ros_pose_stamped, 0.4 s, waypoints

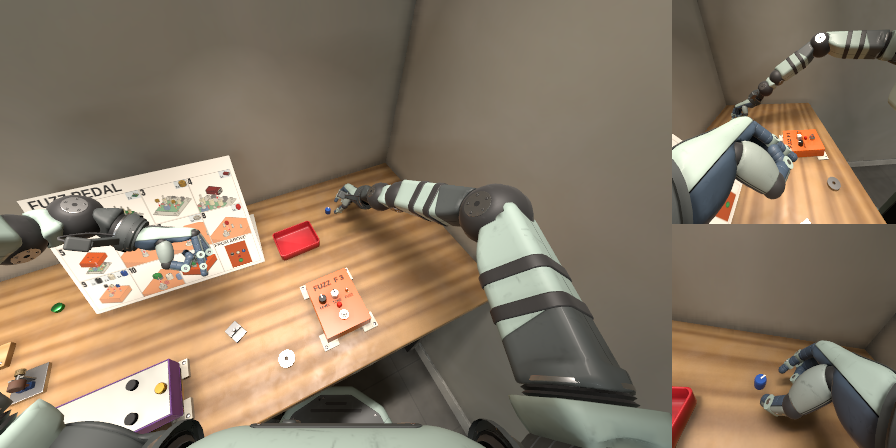R 676 -2 50, 1 57 -82, 100 -1 0, 22, tips 12 15 104, 13 63 105, 5 37 63, -8 33 55. L 349 241 230, -55 -51 -66, -67 75 -2, 0, tips 18 -37 67, 15 -40 104, 5 -36 62, -9 -34 56. Base. Head 0 52. Camera 130 1 645, 62 0 -78, 0 -100 0
right_pose: {position: {x: 0.6755, y: -0.0024, z: 0.0502}, orientation: {x: -0.677, y: -0.673, z: -0.212, w: 0.209}}
right_gripper: {position: 0.0218}
right_thumb: {thumb_x: 0.0124, thumb_y: 0.0152, thumb_z: 0.1043}
right_index: {index_x: 0.0128, index_y: 0.0628, index_z: 0.1050}
right_middle: {middle_x: 0.0052, middle_y: 0.0365, middle_z: 0.0629}
right_ring: {ring_x: -0.0084, ring_y: 0.0334, ring_z: 0.0550}
left_pose: {position: {x: 0.3491, y: 0.2407, z: 0.2302}, orientation: {x: 0.322, y: -0.852, z: 0.154, w: 0.383}}
left_gripper: {position: 0.0000}
left_thumb: {thumb_x: 0.0177, thumb_y: -0.0370, thumb_z: 0.0674}
left_index: {index_x: 0.0149, index_y: -0.0397, index_z: 0.1044}
left_middle: {middle_x: 0.0048, middle_y: -0.0361, middle_z: 0.0623}
left_ring: {ring_x: -0.0087, ring_y: -0.0339, ring_z: 0.0555}
base: {forward: 0.0000, left: 0.0000, turn_left: 0.000}
head: {pan: 0.000, tilt: 0.900}

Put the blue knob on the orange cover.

right_pose: {position: {x: 0.6890, y: 0.0218, z: 0.0210}, orientation: {x: -0.667, y: -0.684, z: -0.206, w: 0.211}}
right_gripper: {position: 0.0159}
right_thumb: {thumb_x: 0.0125, thumb_y: 0.0214, thumb_z: 0.1042}
right_index: {index_x: 0.0129, index_y: 0.0580, index_z: 0.1049}
right_middle: {middle_x: 0.0052, middle_y: 0.0365, middle_z: 0.0609}
right_ring: {ring_x: -0.0084, ring_y: 0.0345, ring_z: 0.0548}
left_pose: {position: {x: 0.3496, y: 0.2412, z: 0.2299}, orientation: {x: 0.322, y: -0.852, z: 0.154, w: 0.383}}
left_thumb: {thumb_x: 0.0181, thumb_y: -0.0367, thumb_z: 0.0670}
left_index: {index_x: 0.0149, index_y: -0.0396, index_z: 0.1044}
left_middle: {middle_x: 0.0048, middle_y: -0.0362, middle_z: 0.0622}
left_ring: {ring_x: -0.0088, ring_y: -0.0336, ring_z: 0.0560}
base: {forward: -0.0001, left: 0.0000, turn_left: 0.000}
head: {pan: -0.002, tilt: 0.899}
